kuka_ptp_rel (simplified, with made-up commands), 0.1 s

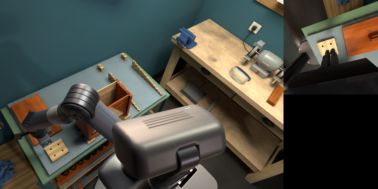R joints -37 48 85 0 47 -53, 443 290 145, 0 0 -100, 100 0 0, 7. Torso joints 580. Base. Camera -57 300 1146, 35 -50 -79, -66 -73 17

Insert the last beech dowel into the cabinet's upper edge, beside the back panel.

PTP_REL {A1 0.05, A2 -2.53, A3 -0.55, A4 0.00, A5 3.08, A6 -0.04}
GRIP(0.0)
